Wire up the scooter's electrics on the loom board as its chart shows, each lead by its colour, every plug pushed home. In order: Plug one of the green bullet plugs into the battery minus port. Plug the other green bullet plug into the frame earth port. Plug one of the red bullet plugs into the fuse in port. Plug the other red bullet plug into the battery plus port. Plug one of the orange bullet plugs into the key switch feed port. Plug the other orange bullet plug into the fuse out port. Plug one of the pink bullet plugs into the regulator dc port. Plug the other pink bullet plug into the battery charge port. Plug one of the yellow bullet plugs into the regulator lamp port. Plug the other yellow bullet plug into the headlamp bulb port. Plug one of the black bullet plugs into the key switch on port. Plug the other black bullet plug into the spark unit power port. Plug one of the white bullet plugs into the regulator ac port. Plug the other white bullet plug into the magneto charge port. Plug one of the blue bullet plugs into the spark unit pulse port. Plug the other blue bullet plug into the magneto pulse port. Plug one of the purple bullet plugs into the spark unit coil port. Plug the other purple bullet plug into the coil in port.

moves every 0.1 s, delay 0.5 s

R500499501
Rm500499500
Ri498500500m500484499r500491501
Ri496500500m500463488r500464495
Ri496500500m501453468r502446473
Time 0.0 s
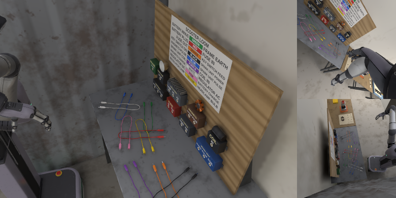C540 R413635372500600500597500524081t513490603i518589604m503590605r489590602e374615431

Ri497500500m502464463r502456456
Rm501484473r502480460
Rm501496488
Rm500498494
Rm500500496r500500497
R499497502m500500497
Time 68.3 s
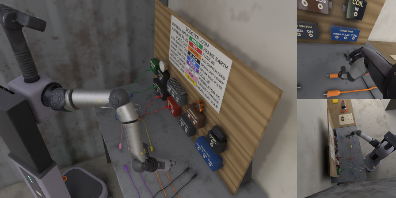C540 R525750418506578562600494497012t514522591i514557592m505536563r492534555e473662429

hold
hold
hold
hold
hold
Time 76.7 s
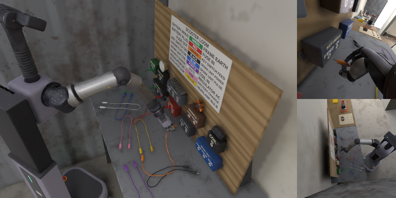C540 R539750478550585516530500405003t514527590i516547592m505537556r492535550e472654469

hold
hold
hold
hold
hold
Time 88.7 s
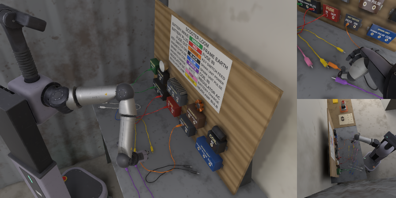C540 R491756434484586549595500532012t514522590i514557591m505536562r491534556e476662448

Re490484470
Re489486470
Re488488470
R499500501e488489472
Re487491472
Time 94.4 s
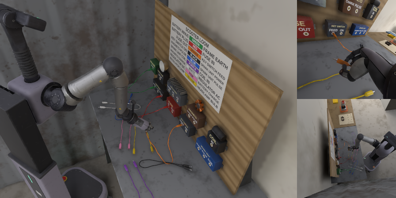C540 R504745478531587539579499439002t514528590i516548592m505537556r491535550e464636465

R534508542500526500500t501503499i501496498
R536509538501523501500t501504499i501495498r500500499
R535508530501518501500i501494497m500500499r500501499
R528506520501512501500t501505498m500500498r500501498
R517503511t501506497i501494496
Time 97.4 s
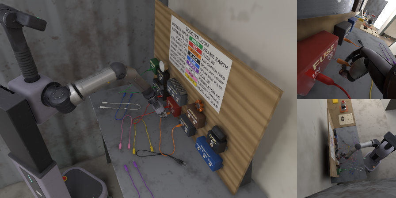C540 R530750505546588514530500405003t515528590i515548592m505537556r491535549e466658486

hold
R501498501t500503499r500500501
Rt500504499i501496498
Ri501495498m500500499r500501499
Rt501505499i501494497m500500498
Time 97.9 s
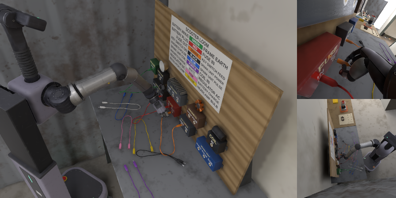C540 R532750506547587515530500405003t515528590i515548592m505537556r491535549e466659486

Rt501505498r500501498
Rt501506498m500500498
R500499501500499498500t502508496i502491495m500500499
R499499501502499492500t503516492i504485490m500500501
R499500501505499484500t504523485i505479483m500500501
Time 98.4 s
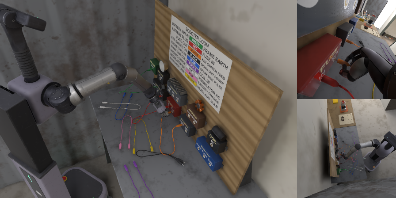C540 R532749506547587515530500405002t514528590i515548592m505537555r491535549e466659486

R499500501507500478500t504524484i505479483m500501500
R499500501508500476500i505478483
R501499502506500481500m500500499
R503499503t505524483r500500499
R504498504i506477481
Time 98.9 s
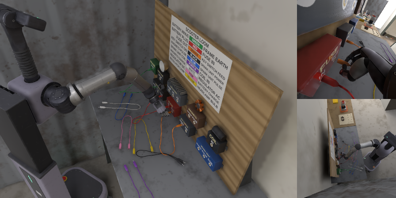C540 R532749506552584517531500405001t514529590i515547591m505537554r491536548e465659487

R506498505
R506499505
R506498506
R507498507
R508499508
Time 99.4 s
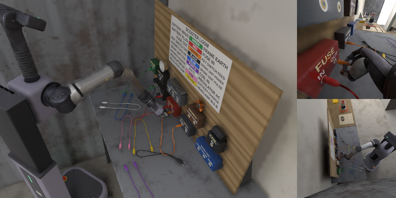C540 R533749507569569522531500405000t512530590i515548592m505538553r491536547e461661493

R509499508
R509499509
R507499507
hold
hold
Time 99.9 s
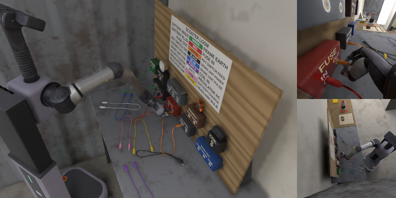C540 R535750507569569522530500405000t511531590i515548592m505538553r491536547e461662493

hold
hold
hold
hold
R502499503
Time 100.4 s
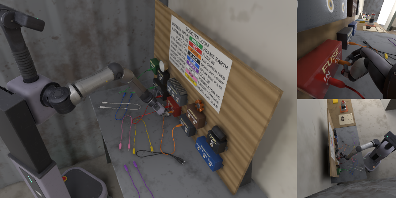C540 R535750508570568522530500405000t511531590i515548592m505538553r491536547e462664493

R499499500
R497499499
R497499498
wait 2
Rt506520487i505478484m500501499
Rt505516490i504482488m500501498r500501499
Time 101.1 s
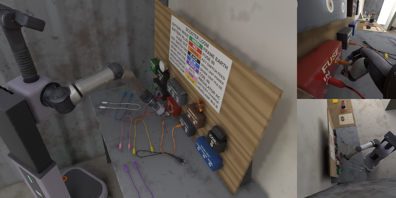C540 R535750508570568522530500405000t511531590i515548593m505538553r491536547e462663493

Rt504512494i503486492
hold
Rm500500501
R498499500r500500501
Rt503508495i502492494m500499503r500499503
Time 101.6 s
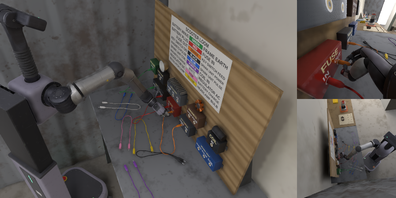C540 R535750507569568522530500405000t512530590i515548593m505538552r491536546e462662493

Rt502500500i500502498m500498506r500498506
Rt501494500i499508499m500497508r501497508
Rt501492501i498509500m500499507
Rt501492501i499508500m500500505r500499506
Rt500497500i499503500m500501503r500500504
Ri500501500m500501503
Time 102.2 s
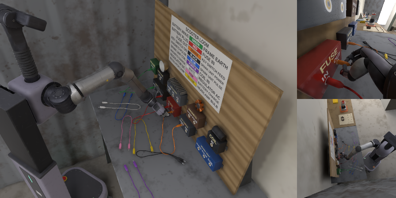C540 R535750507569569522531500405002t514528591i515549592m505537556r491535550e461662493

R499498499t500501499i500499500
R493494497
R485488494500502500500
R469481489500509500500m499501501
R454475483499519501500m500500499r500500499e487469503
R445475479498527502500m500500499r500500498
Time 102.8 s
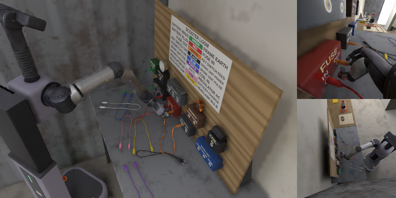C540 R535749507569568522531500405013t514522591i514557592m506536562r492534557e461662493

R441479477498533503500
R442486476498536504500
R444491476499538504500
R446495476499538505500
R447498476499539505500
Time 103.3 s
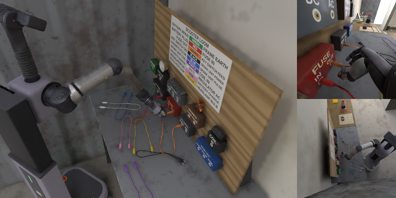C540 R526744503571569515520500402012t514522590i514557592m505537563r492534557e458653493

R449501476500539505500
R451503476500539505500
R453505476501539504500
R454507476501539504500
R456509476501539504500
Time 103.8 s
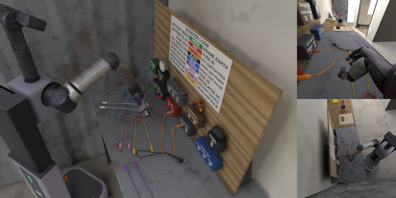C540 R503740492565573478469498405012t514522590i514557592m505537563r492534556e458649492

R458511476502539504500
R460514476502539504500
R462516475503539504500e523511461
R464519475503539503500e526516450
R467522476503538503500e527522441
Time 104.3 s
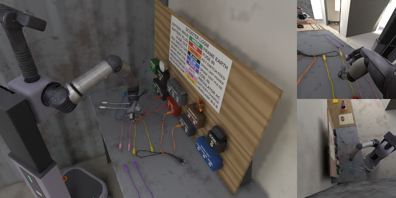C540 R486742483545576453430497428012t514522590i514557592m505537563r492534556e463650486

R473525478503533502500e523526444
R481525482502527501500e516525456
R488518488501518501500
hold
R497504498
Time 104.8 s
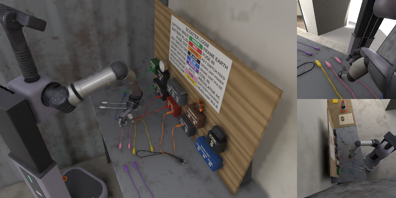C540 R471748473513579440404494472012t514522590i514557592m505537563r492534556e471655471

hold
hold
hold
hold
hold
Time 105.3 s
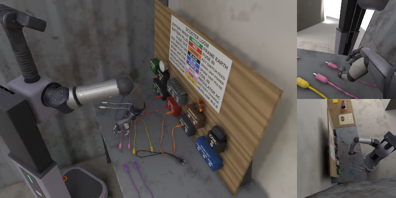C540 R464756467494580441400493501012t514522590i514557592m505537563r492534556e475661460

hold
hold
R499500501
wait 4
R499510487
R498520477501501499500
R498527473
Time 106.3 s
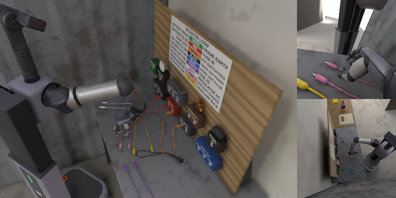C540 R464756468493581441400493501012t514522590i514557592m505537563r492534556e475662460

R498527479
R498522488
R498516494
hold
R499504499
hold
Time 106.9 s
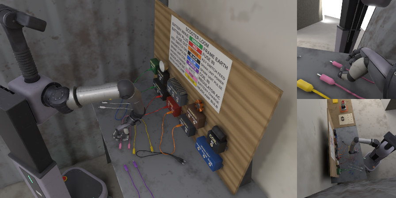C540 R464763461493581442400493502012t514522590i514557592m505537563r492534556e476666458

hold
hold
Rt500504501i501495500
hold
Ri500495500
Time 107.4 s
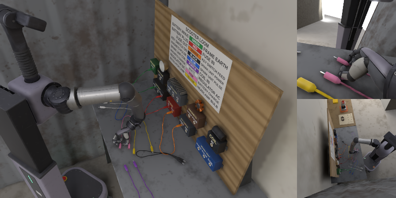C540 R464767460494581442400494502012t515522590i514557592m505537563r492534556e476668458

Rt499503500i500495500
Ri501495500
Rt499502500i501495500
Rt499500500i500499500
Rt499501499i500497498m500500499
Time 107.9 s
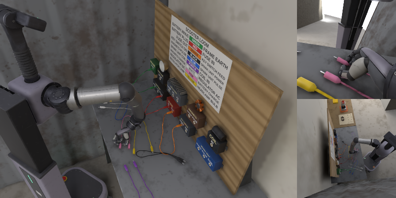C540 R464767460494581442400494502006t516526591i515552592m505537563r492534556e476668458

Rt499504498i501494497m500500497r500500498
Rt499506497i501492496
R500495501m500500497r500500497
R500486501500499500500t500506498m500500497
R504471505500494500500r500500498
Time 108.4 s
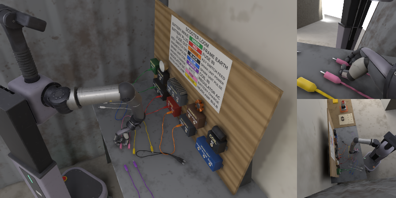C540 R464767459494581442400494502003t516527590i515548592m505537562r492534555e476668458

R509454510500484500500t500504499i501497499m500500497r500500498
R514444517501475499500t500503499r500500498
R520441521501467499500t500504498i501496498m500500498r500500498
R524445525501464499500t500505498m500501498r500501498
R527450526501462499500i500495497
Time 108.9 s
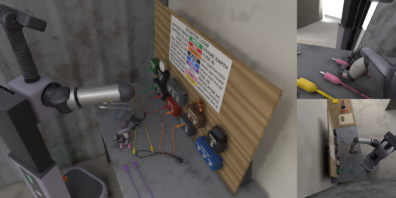C540 R464764460494581442400494501002t515527590i516546591m505537558r492534552e476666457

R530456528501461499500t501506498i501494497m500501498r500501498
R532459529501461499500t501507498
R534463530501461499500r500501499
R535465530501461499500t500505498i500496498
R536468530502461499500i500495497r499501499
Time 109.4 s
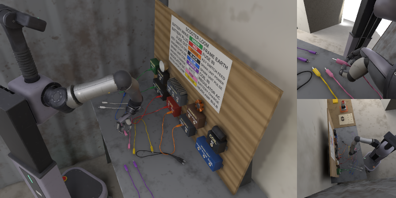C540 R472744468518582446408495462003t515527590i516547592m505538554r492534549e472651462

R538470531502461500500t500503498i500497498
R540473531502461500500i501496498m500499501r500500501
R543475532502461500500
R545477532502461500500
R548479532501461500500t500503499i500497498m500500501r500499501
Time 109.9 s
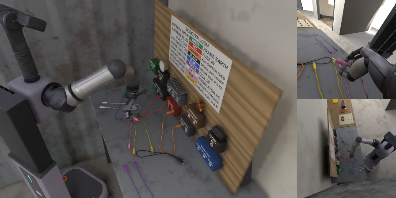C540 R487730479542583464439497421003t515527590i515547592m505538553r492536547e467642468

R551483532501462500500t500504499i500496498
R555487533501462501500
R555492531501467501500t501505498i501495498r500501499
R552497527501474500500t501506497i501494497m500500499
R540500520501483500500t501507497
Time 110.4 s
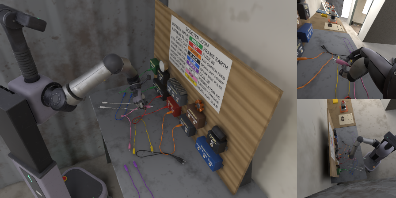C540 R504720492553584492486499401003t514527590i516547592m505537554r492536548e464637468

R525501512500490500500m500501498r500500499
hold
Rt501504499i501496498
Rt500503499i500497498m500500501
R499499500m500499502r500500501
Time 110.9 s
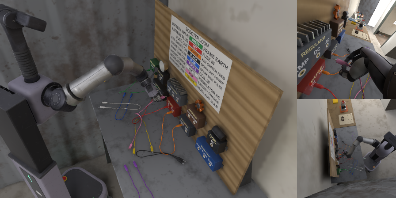C540 R525718505551585515528500404002t515527590i515546592m506537554r492536548e465639467

Rr500500502
Rm500499502
hold
hold
hold
